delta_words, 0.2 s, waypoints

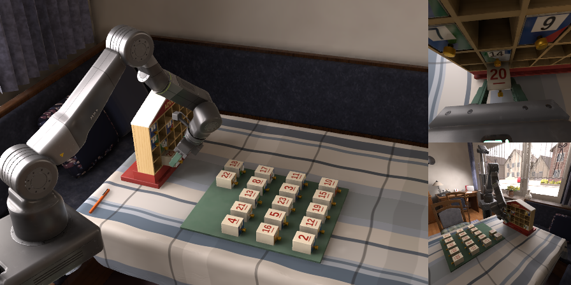R -179 1052 1636, -53 82 23, 39 0 92, 45. Base. Camera 1134, -2 52 85, 100 5 0

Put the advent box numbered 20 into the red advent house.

R left 2 away 1 tipaway 0 close 4 B500500500
